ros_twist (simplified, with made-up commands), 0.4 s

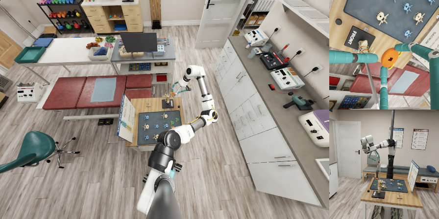R 125 -688 1184, 34 16 -93, 84 40 37, 41, tips 0 -18 168, 28 15 201, -27 15 201. Base. Head -69 61. Camera -8 -74 2030, 17 -44 -88, -94 -35 0

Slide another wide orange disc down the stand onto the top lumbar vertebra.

twist: {linear: {x: 0.115, y: -0.144, z: 0.096}, angular: {x: 0.00, y: -0.01, z: -0.03}}
gripper: {position: 0.026}
thumb: {thumb_x: 0.000, thumb_y: 0.000, thumb_z: 0.000}
index: {index_x: 0.000, index_y: 0.000, index_z: 0.000}
middle: {middle_x: 0.000, middle_y: 0.000, middle_z: 0.000}
cmd_vel: {linear: {x: 0.000, y: 0.000}, angular: {z: 0.000}}
head: {pan: 0.00, tilt: 0.00}
